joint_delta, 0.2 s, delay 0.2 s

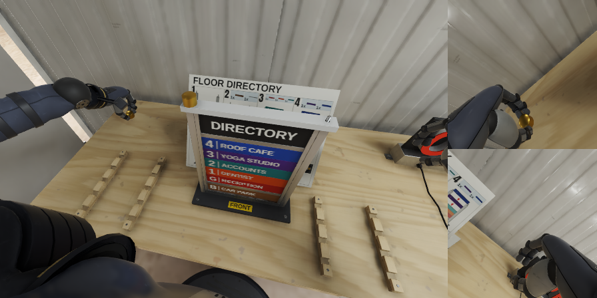R joints 103 76 -96 132 45 -57 57, 526 -266 235, 41 -3 -91, 90 20 39, 24, tips 15 27 124, 24 66 125, 7 67 125, -10 40 67, -21 39 59. L joints 102 100 -109 111 54 -43 36, 476 546 119, 18 14 -97, -96 -19 -21, 18, tips 15 -28 124, 24 -60 125, 6 -62 125, -10 -42 57, -22 -42 51. Torso joints 575. Base. Head 23 50. Camera 121 30 543, 60 25 -76, 39 -92 0

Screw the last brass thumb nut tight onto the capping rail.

R500500500500500500500499t500500500r500500500l500500500 L533526550678351401647486t502483495i498509497m500508497r499500499l500500500 B500500500
